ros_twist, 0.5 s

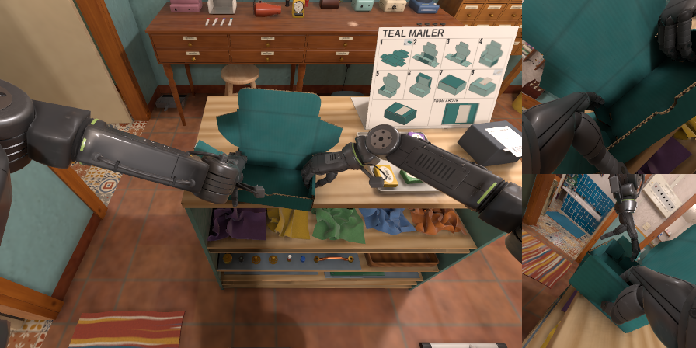R 524 -140 857, 2 19 -98, 12 97 19, 2, tips 13 36 101, 17 52 104, 1 51 104, -10 52 102, -23 53 92. L 518 54 878, 14 -1 -99, -98 12 -14, 81, tips 13 24 96, 18 -102 96, 4 -103 97, -9 -105 93, -24 -99 77. Base. Head 0 50. Camera 130 -1 1375, 64 0 -77, 0 -100 0

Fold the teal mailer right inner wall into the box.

right_twist: {linear: {x: 0.000, y: 0.002, z: -0.012}, angular: {x: -0.39, y: 0.06, z: 0.00}}
right_gripper: {position: 0.000}
right_thumb: {thumb_x: 0.000, thumb_y: -0.002, thumb_z: 0.002}
right_index: {index_x: 0.000, index_y: 0.000, index_z: 0.000}
right_middle: {middle_x: 0.000, middle_y: 0.000, middle_z: 0.000}
right_ring: {ring_x: 0.000, ring_y: 0.000, ring_z: 0.000}
right_little: {little_x: 0.000, little_y: 0.000, little_z: 0.000}
left_twist: {linear: {x: 0.000, y: 0.000, z: 0.000}, angular: {x: 0.00, y: 0.00, z: 0.00}}
left_gripper: {position: 0.081}
left_thumb: {thumb_x: 0.000, thumb_y: 0.000, thumb_z: 0.000}
left_index: {index_x: 0.000, index_y: 0.000, index_z: 0.000}
left_middle: {middle_x: 0.000, middle_y: 0.000, middle_z: 0.000}
left_ring: {ring_x: -0.002, ring_y: 0.002, ring_z: 0.000}
left_little: {little_x: 0.000, little_y: 0.000, little_z: 0.000}
cmd_vel: {linear: {x: 0.000, y: 0.000}, angular: {z: 0.000}}
head: {pan: 0.00, tilt: 0.00}
